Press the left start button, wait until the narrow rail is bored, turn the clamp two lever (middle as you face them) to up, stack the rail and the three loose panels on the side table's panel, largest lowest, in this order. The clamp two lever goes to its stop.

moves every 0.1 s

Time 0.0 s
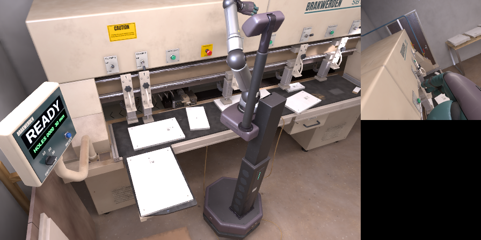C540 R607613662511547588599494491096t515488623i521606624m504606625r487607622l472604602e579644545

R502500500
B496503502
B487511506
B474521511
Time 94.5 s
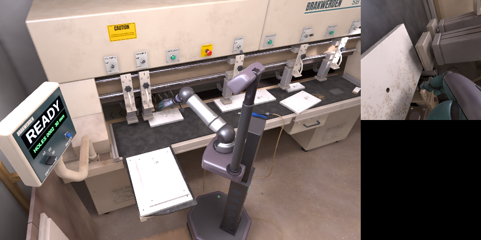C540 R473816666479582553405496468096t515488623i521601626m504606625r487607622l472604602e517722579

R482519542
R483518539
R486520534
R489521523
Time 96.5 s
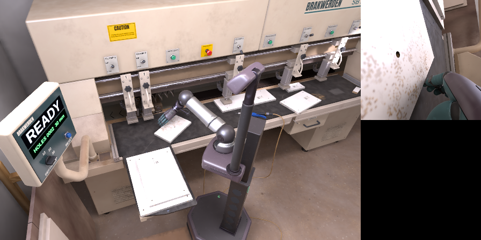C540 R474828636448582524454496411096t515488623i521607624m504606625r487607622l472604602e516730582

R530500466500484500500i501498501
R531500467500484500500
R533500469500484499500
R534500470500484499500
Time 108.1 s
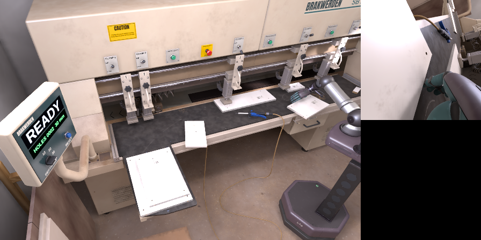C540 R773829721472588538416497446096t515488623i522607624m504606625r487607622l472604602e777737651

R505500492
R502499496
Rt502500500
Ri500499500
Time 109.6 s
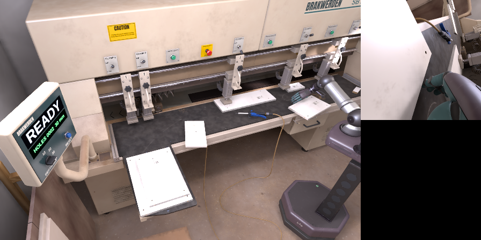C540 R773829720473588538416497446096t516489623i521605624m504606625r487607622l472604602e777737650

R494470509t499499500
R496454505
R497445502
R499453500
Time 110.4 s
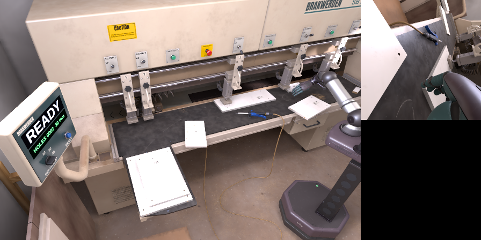C540 R771810723472588538416497446096t515488623i521605624m504606625r487607622l472604602e776728647

hold
B499500500
B493498497
B482494491
B469490485
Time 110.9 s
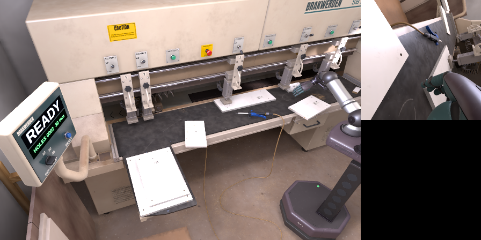C540 R775810722473588538415497447096t515488623i521605624m504606625r487607622l472604602e780728646

B457487480
B448485476
B442483473
R500500499 B439482472
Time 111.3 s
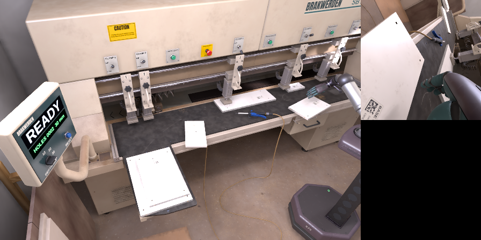C540 R806810712476588540412497453096t515488623i521605624m504606625r487607622l472604602e804727636

B439481471
B441482472
B445484474
B452486478
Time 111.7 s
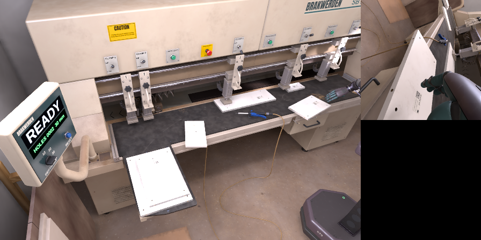C540 R842810698479588542408497460096t515488623i521605624m504606625r487607622l472604602e834728623

B461488482
B472491487
B484495492
hold
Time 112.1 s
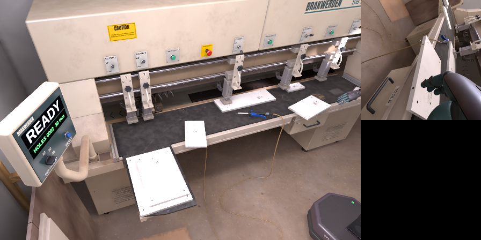C540 R859810689480588543407497464096t515488623i521605624m504606625r487607622l472604602e848728615

hold
hold
hold
hold
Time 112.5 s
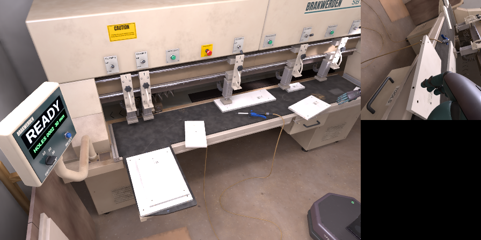C540 R858810690481588543407497464096t515488623i521605624m504606625r487607622l472604602e848728615

hold
hold
hold
R497498489506496496500t500516501i500490501m500489500r500489500l500492504
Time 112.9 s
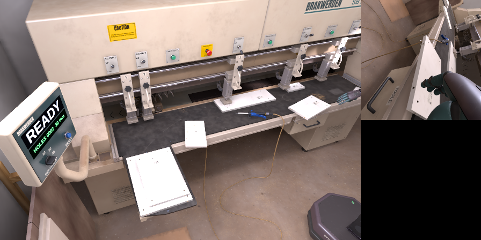C540 R859810689481588543407497464096t515488623i521605624m504606625r487607622l472604602e848728615

R495497479511491493500t500517501i500489501m500488500r500488500l500491505
R492496471515488490500t500515501i500487500m500488500r500489500l500492504
R490497470517486489500t500513500i500489500m500488500r500488500l500492503
R490499472518486488500t499514500i500488500m500488500r500488500l500489503
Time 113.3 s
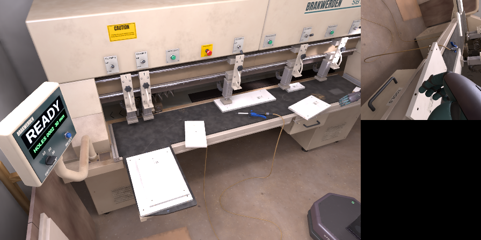C540 R858809684483584551410508457073t516505624i521592625m504594625r487595622l472595607e840720611

R490501474518486488500t500513500i500488500m500488500r500488500l500490502
R489502476518486488500t500511500i500488500m500488500r500488500l500487500
R488503478518487488500t500507500i500488500m500488500r500488500l500489500
R488503481518487488500t500501500i500495500m500493500r500493500l500491500
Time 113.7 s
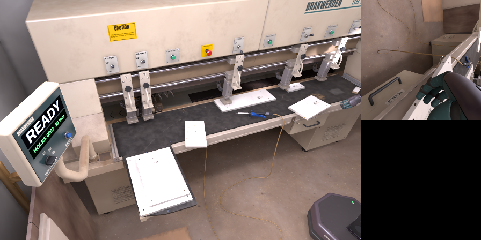C540 R854810676484573567421531447039t515521624i521575626m504576625r487576622l472578609e832713604

R487504482518487488500t500502500i500496500m500495500r500495500
R486505484518487488500t500502500i500498500m500499500r500497500
R485505485518486488500t501511498i499493499m500498499
R485506487518487488500t500503500i500498500m500499500
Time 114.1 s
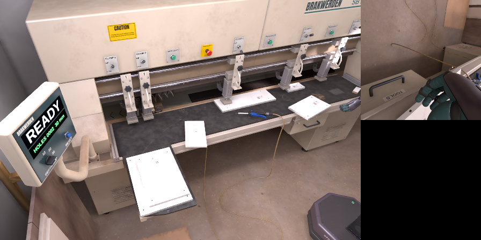C540 R850811671482560578434552445031t515525624i521570625m504572625r487571622l473573610e826709599

R484507488518487488500t500498500i500501500m500499500
R484508489519487488500t499495501
R483508489519487488500
R482508490519487489500t500499500
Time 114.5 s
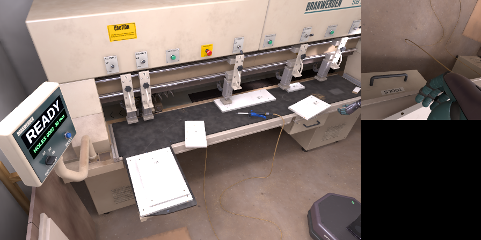C540 R845812668477547585448568448032t515524624i521570625m504571625r487571622l473573610e821707595

R482509491518487489500
R481510493518487488500
R481511494519487488500e478512497
R480511495519487488500
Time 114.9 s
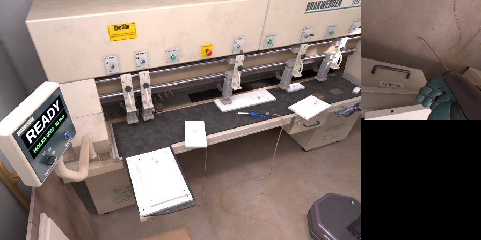C540 R838815666468530590466585459032t515523624i521570625m504571625r487571622l473573610e816708593

R479512495519487488500
R479512497519487488500
R478514498519487488500
R477515499519487489500
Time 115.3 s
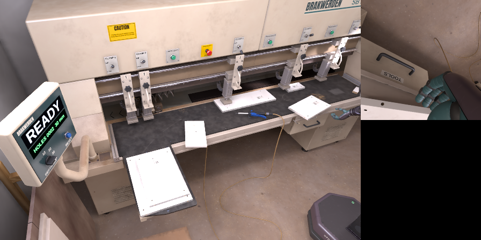C540 R830819665458516589482595475032t515523624i521570625m504571625r487571622l473573610e808715593

R477516501519487489500
R477518503519487488500
R478518504518487489500
R484514503513491492500
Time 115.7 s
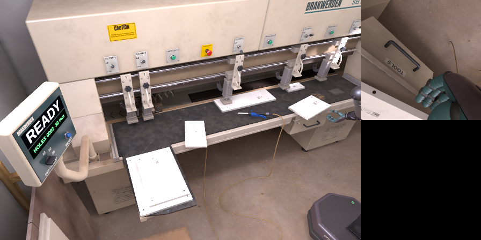C540 R823823665448505585494599491032t515523624i521570625m504571625r487571622l473573610e800726593

hold
R497503500503498498500
hold
hold
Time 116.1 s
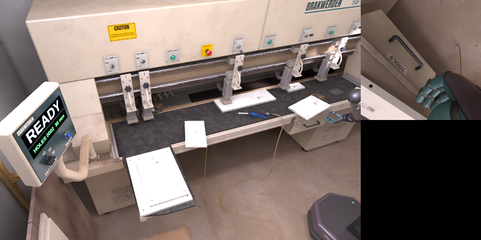C540 R820826666443500582500600500032t515523624i521570625m504571625r487571622l473573610e797730593

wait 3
R501499500
R501499501
hold
hold
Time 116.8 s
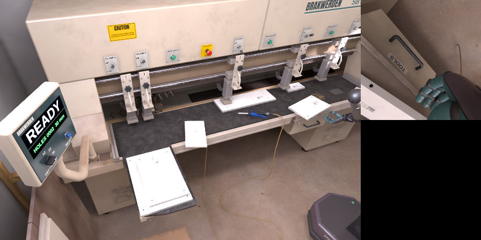C540 R820826666443500582500600500032t515523624i521570625m504571625r487571622l473573610e797730593

hold
R496505508
R491511517
R487514525
R485512527
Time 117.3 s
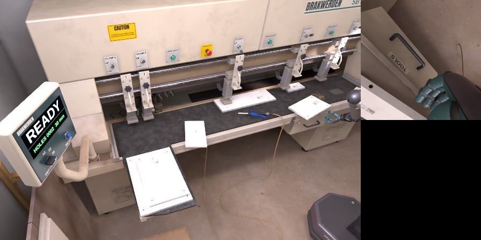C540 R817828670443500582500600500032t515523624i521570625m504571625r487571622l473573610e797733594

R485508527
R484503526
R484501525
R484500525
